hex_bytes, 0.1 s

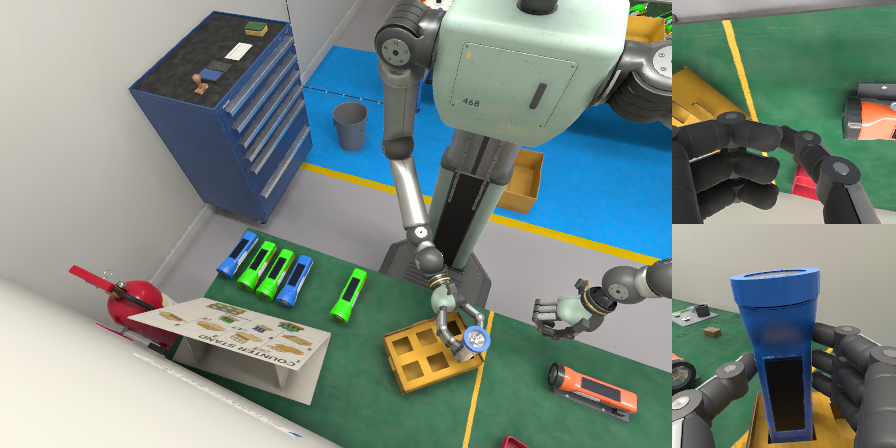R 259 928 231, 28 3 -96, -96 1 -28, 39, tips 0 -29 144, 23 29 146, 0 28 146, -23 28 146. L 458 927 248, -30 94 -13, 82 19 -54, 0, tips 0 1 145, 23 -11 109, 0 -11 108, -23 -10 108. Base. Camera 1872, -7 84 54, 100 8 0

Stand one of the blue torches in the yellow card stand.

784802804800800800CD8800800800800800800800800800800800800800800800800800800FF7800800800800800800800800800800800800800800800
